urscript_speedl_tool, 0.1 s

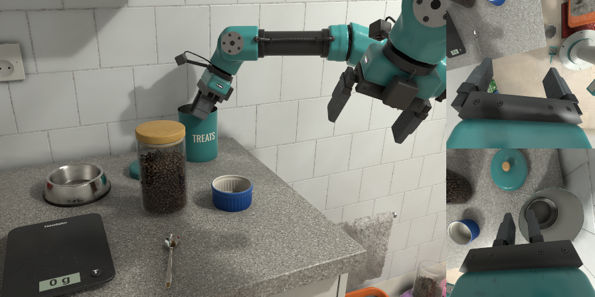R -61 322 1017, -49 87 -11, -22 0 98, 24. L 213 198 587, -27 90 34, 95 30 -5, 94. Camera 1374, 0 38 92, 100 0 0

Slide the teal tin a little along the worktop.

speedl(in_tool([-0.023, 0.010, 0.032, 0.00, 0.00, 0.00]), a=5) # right
rq_move(189) # right
speedl(in_tool([0.000, 0.000, 0.000, 0.00, 0.00, 0.00]), a=5) # left
rq_move(0) # left
